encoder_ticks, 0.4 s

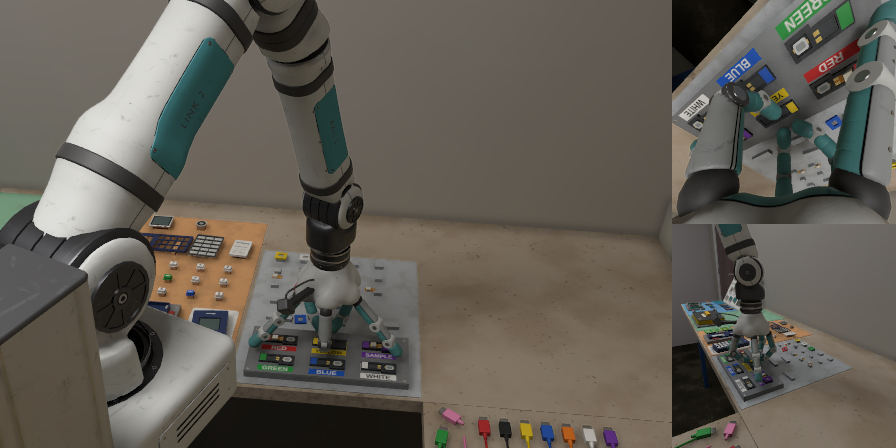R joints 7 41 118 1 20 -31, 498 -56 23, 0 0 -100, 92 39 0, 20, tips 0 -18 133, 109 -35 133, 10 14 132, -11 15 132, -111 -36 131. Torso joints 736. Base. Camera -356 -451 822, 77 35 -53, 44 -90 4
2133,2518,3394,2055,2279,1697,20,0,-18,133,109,-35,133,10,14,132,-11,15,132,-111,-36,131,736,0,0,2048

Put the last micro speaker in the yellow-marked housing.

2071,2552,3286,2045,2359,1790,18,0,-17,133,113,-37,129,9,13,132,-10,14,132,-112,-37,130,736,0,0,2048
